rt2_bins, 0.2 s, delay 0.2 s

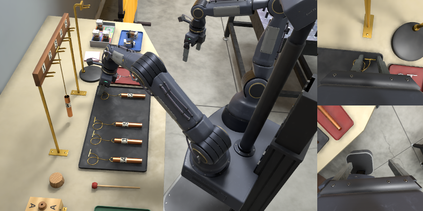R 391 -213 154, 0 0 -100, 0 -100 0, 110. L 645 146 20, 26 19 -95, 58 -81 0, 41. Camera -98 844 966, 36 -60 -72, -81 -58 8

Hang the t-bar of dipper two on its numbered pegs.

0 128 128 128 128 128 128 0 129 128 127 111 152 127 160
